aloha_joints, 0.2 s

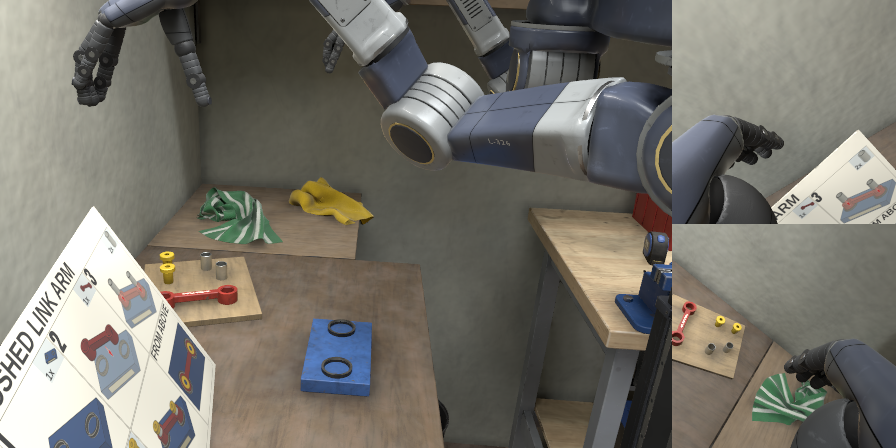R joints 95 79 -38 97 87 -105 -4, 343 -490 1271, 0 0 -100, 100 0 0, 96, tips 15 -12 123, 21 106 124, 4 106 125, -13 107 122, -28 104 102. L joints -49 87 36 66 -57 -99 -1, 588 -23 1292, -1 0 -100, -100 0 1, 96, tips 15 12 123, 21 -106 124, 4 -106 125, -13 -107 122, -28 -104 102. Torso joints 692. Base. Camera 375 643 1415, 0 -93 -37, -100 -2 4
[-0.860, 1.519, 0.631, 1.146, -0.990, -1.719, -0.010, 1.00, 0.015, 0.012, 0.123, 0.021, -0.106, 0.124, 0.004, -0.106, 0.125, -0.013, -0.107, 0.122, -0.028, -0.104, 0.102, 1.665, 1.387, -0.663, 1.701, 1.513, -1.840, -0.076, 1.00, 0.015, -0.012, 0.123, 0.021, 0.106, 0.124, 0.004, 0.106, 0.125, -0.013, 0.107, 0.122, -0.028, 0.104, 0.102, 0.692, 0.000, 0.000, 0.000]

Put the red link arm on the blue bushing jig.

[-0.863, 1.519, 0.629, 1.152, -0.991, -1.722, -0.012, 1.00, 0.015, 0.012, 0.123, 0.021, -0.106, 0.124, 0.004, -0.106, 0.125, -0.013, -0.107, 0.122, -0.028, -0.104, 0.102, 1.669, 1.386, -0.660, 1.704, 1.515, -1.842, -0.076, 1.00, 0.015, -0.012, 0.123, 0.021, 0.106, 0.124, 0.004, 0.106, 0.125, -0.013, 0.107, 0.122, -0.028, 0.104, 0.102, 0.692, 0.012, -0.004, -0.011]
